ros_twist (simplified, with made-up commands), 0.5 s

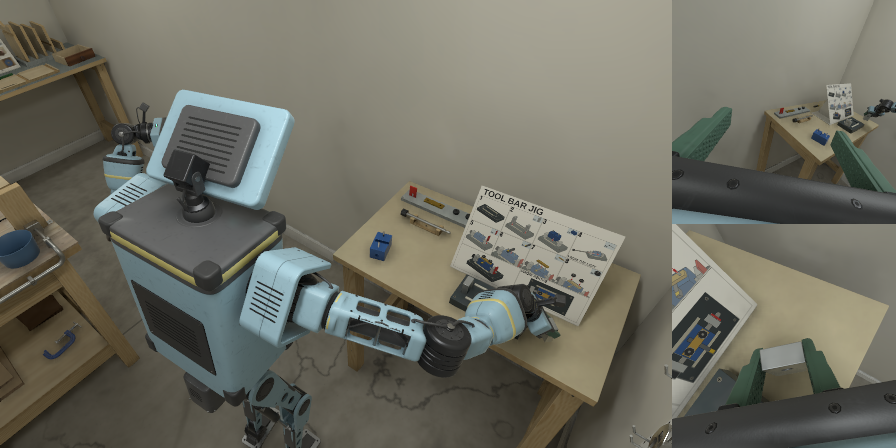R 443 -783 92, 41 -56 -72, -81 -59 0, 40. L 363 434 424, 68 -72 -9, -73 -69 -1, 110. Base. Camera -399 -657 1125, 60 41 -69, 53 -85 -5

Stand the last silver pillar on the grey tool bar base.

right_twist: {linear: {x: 0.033, y: 0.096, z: 0.031}, angular: {x: 0.00, y: -0.01, z: -0.73}}
right_gripper: {position: 0.030}
left_twist: {linear: {x: 0.000, y: 0.000, z: 0.000}, angular: {x: 0.00, y: 0.00, z: 0.00}}
left_gripper: {position: 0.110}
cmd_vel: {linear: {x: 0.000, y: 0.000}, angular: {z: 0.000}}
